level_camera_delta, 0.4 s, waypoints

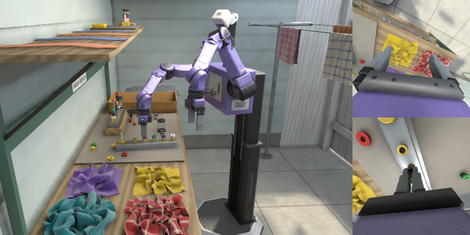R -187 653 1558, -3 100 -1, 8 1 100, 11. L 84 457 1200, 0 100 0, 28 0 -96, 94. Base. Camera 749, 0 33 94, 100 0 0

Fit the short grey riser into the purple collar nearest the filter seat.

R500502501501500499489 L496501498500500500500 B500500500
